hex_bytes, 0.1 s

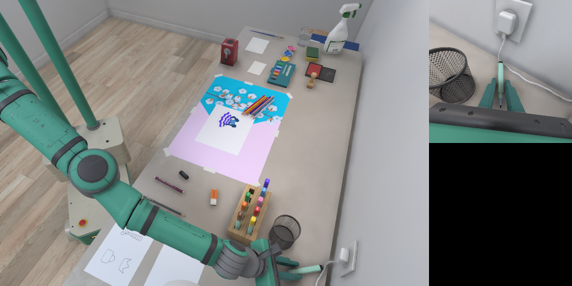R 250 873 188, 76 65 4, 6 0 -100, 25. Camera 891, 1 79 61, 100 -1 0

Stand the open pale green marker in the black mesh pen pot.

800800800800800800CE3
